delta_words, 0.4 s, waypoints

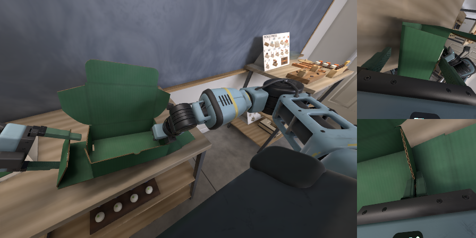R -86 410 324, -48 83 30, 83 31 47, 3. L -330 310 194, 61 71 36, 62 -71 35, 110. Base. Camera 432, 0 68 74, 100 0 0

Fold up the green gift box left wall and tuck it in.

R left 2 down 4 near 1 tipaway 3 tipright 5 close 2 L right 19 down 22 away 11 tipaway 0 B500500500
